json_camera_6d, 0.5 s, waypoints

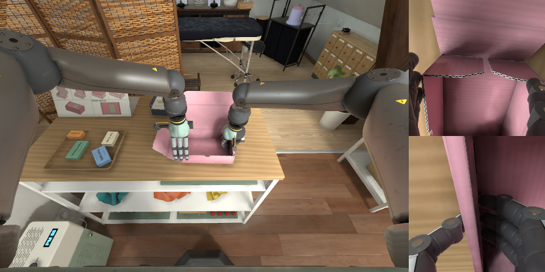R 125 33 763, 1 49 87, -100 -3 3, 7, tips 0 -14 143, 23 10 144, 0 11 145, -23 11 145. L -97 28 707, 0 60 80, -2 -80 60, 126, tips 0 71 147, 23 -74 147, 0 -74 147, -23 -74 147. Base. Head 0 49. Camera 1491, 0 -66 -75
{"right": {"position": [0.125, 0.033, 0.763], "rotation": [-0.036, 0.870, -0.492, -0.999, -0.026, 0.029], "gripper": 0.007, "thumb": [0.000, -0.014, 0.143], "index": [0.023, 0.010, 0.144], "middle": [0.000, 0.011, 0.145], "ring": [-0.023, 0.011, 0.145]}, "left": {"position": [-0.097, 0.028, 0.707], "rotation": [-1.000, 0.014, -0.009, -0.017, -0.797, 0.604], "gripper": 0.126, "thumb": [0.000, 0.071, 0.147], "index": [0.023, -0.074, 0.147], "middle": [0.000, -0.074, 0.147], "ring": [-0.023, -0.074, 0.147]}, "base": [0.000, 0.000, 0.000], "head": [0.000, 0.848]}

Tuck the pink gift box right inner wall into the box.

{"right": {"position": [0.125, 0.028, 0.757], "rotation": [-0.037, 0.922, -0.385, -0.999, -0.029, 0.026], "gripper": 0.013, "thumb": [0.000, -0.016, 0.143], "index": [0.023, 0.014, 0.144], "middle": [0.000, 0.014, 0.145], "ring": [-0.023, 0.014, 0.145]}, "left": {"position": [-0.097, 0.032, 0.707], "rotation": [-1.000, 0.012, -0.011, -0.016, -0.785, 0.619], "gripper": 0.124, "thumb": [0.000, 0.068, 0.148], "index": [0.023, -0.074, 0.147], "middle": [0.000, -0.074, 0.147], "ring": [-0.023, -0.074, 0.147]}, "base": [0.000, 0.000, 0.000], "head": [0.001, 0.848]}
